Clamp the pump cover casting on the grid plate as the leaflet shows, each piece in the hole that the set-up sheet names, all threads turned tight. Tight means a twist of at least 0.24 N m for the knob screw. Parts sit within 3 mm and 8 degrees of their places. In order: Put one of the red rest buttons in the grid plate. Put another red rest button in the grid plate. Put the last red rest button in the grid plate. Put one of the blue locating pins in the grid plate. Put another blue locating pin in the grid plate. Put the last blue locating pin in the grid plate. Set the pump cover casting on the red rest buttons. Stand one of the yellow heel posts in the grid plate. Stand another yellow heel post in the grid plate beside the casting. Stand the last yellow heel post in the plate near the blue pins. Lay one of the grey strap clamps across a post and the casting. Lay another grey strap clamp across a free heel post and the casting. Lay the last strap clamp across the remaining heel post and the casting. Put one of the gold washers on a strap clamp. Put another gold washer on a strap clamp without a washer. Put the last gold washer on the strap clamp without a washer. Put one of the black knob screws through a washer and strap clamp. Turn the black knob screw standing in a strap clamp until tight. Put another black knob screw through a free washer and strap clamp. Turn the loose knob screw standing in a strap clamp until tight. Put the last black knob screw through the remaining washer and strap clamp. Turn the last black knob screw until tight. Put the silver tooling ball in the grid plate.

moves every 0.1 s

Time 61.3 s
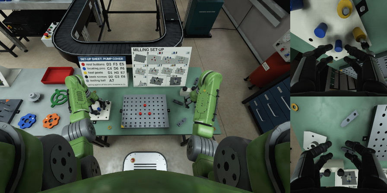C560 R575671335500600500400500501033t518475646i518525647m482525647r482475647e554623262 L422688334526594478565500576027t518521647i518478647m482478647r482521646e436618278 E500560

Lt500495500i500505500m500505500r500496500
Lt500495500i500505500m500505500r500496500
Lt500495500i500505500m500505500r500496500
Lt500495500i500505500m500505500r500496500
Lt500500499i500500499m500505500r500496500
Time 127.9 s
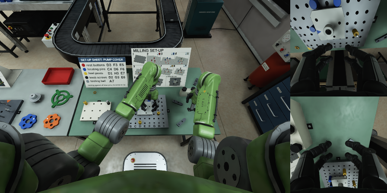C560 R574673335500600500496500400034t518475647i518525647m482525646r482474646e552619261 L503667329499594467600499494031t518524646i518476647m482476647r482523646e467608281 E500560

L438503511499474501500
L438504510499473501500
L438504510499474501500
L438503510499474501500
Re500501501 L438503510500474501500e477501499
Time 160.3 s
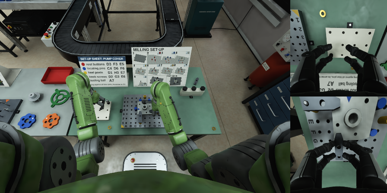C560 R518682329500600499499501600016t518485646i518517646m482517646r482485646e544641260 L424671334500600500400500500034t518525647i518475647m482475647r482525647e445627262 E500560

hold
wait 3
R501502499
R501504499
R500505499
R500505499
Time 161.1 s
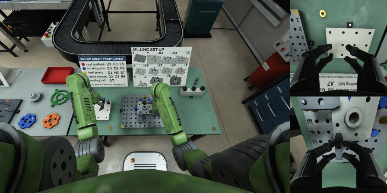C560 R518684329500600499499501600016t518485646i518517646m482517646r482485646e544641259 L424671334500600500400500500034t518525647i518475647m482475647r482525647e445627262 E500560

hold
R501500499
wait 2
R501500499t500510496i500485495m500486495r500513495
R501500499500499500500t500503499i500495499m500495499r500505499
Rt500499500i500501500m500501500r500499500
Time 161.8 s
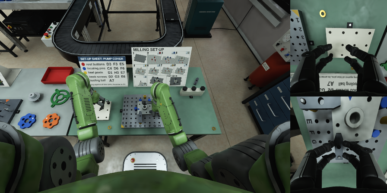C560 R518684329500600500498500600018t518484647i518518646m482518646r482484646e544641259 L424671334500600500400500500034t518525647i518475647m482475647r482525647e445627262 E500560

Rt500499500i500501500m500501500r500499500
Rt500498500i500502500m500502500r500498500
Rt500498500i500502500m500502500r500498500
R500499499t500495500i500505500m500505500r500496500
R500496499501501500500i500507501m500504500r500496500
R501486500m500502500
R505475501500499500500i500501500r500498500
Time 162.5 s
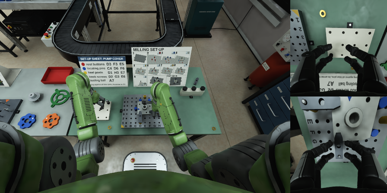C560 R518682329500600500499500600030t518478647i518524647m482523647r482478646e544641259 L424671334500600500400500500034t518525647i518475647m482475647r482525647e445627262 E500560

R519471510500492500500t500499500
R535475520500485500500i500498500r500499500
R548484527500481499500
R554493531500479499500
R555497532500478500500
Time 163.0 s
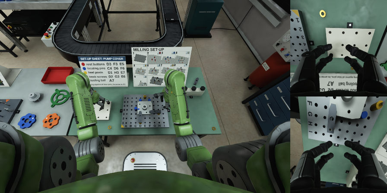C560 R537672340500600500473500596030t518477647i518523647m482523646r482477647e546635268 L424671334500600500400500500034t518525647i518475647m482475647r482525647e445627262 E500560

R555497531500478500500
R556497531501477499500
R555497531501477499500
R555496531501478499500
R555496531501478499500
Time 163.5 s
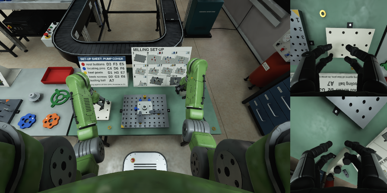C560 R563671355499600499440500580030t518477647i518523647m482523646r482477647e555629283 L424671334500600500400500500034t518525647i518475647m482475647r482525647e445627262 E500560

R555497531501478499500
R552497530501478499500
R542497525502482500500
R531497518502487500500
R516498509
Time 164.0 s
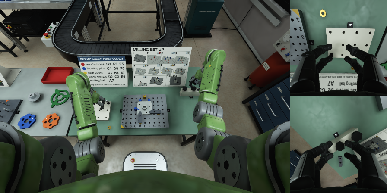C560 R590670370499600499414499551030t518477647i518523647m482523646r482477647e566619298 L424671334500600500400500500034t518525647i518475647m482475647r482525647e445627261 E500560

R504498502501498499500
hold
hold
hold
hold
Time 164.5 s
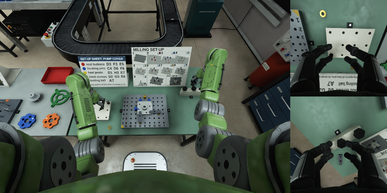C560 R592669371500600500413500550030t518477647i518523647m482523646r482477647e567618299 L424671334500600500400500500034t518525647i518475647m482475647r482525647e445627261 E500560

hold
R499500499
hold
R499499499
hold
hold
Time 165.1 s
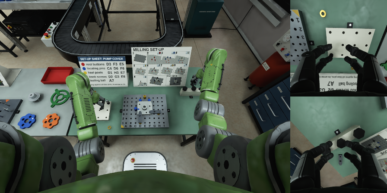C560 R591669371500600500413500550030t518477647i518523647m482523646r482477647e567618299 L424671334500600500400500500034t518525647i518475647m482475647r482525647e445627261 E500560

B503499500
B512494500
B523488501
B533483501
B540480501
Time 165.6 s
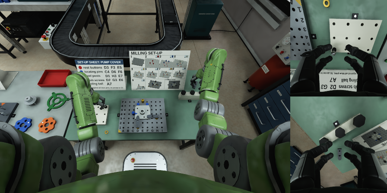C559 R592669372500600501413500550030t518477647i518523647m482523646r482477647e567618299 L424671335500600501400500500034t518525647i518475647m482475647r482525647e445627262 E500560

B543479501
B541479501
B535482501
B526487501
B514493500
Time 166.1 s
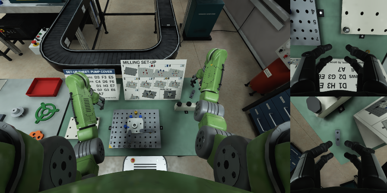C560 R591670370499600500413500550030t518477647i518523647m482523646r482477647e565618295 L423671332499600500400499500034t518525647i518475647m482475647r482525647e444627258 E500560

hold
hold
hold
hold
R501502503
